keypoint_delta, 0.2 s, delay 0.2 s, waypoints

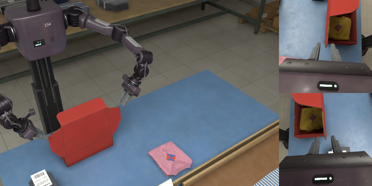R -482 1052 1071, 51 79 34, 56 0 -83, 32. L -103 1050 1325, -51 79 -34, -56 0 83, 29. Base. Camera 1350, -1 60 80, 100 1 0

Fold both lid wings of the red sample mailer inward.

R512519510503501496498501503 L487520492502500497497501505 B500500500
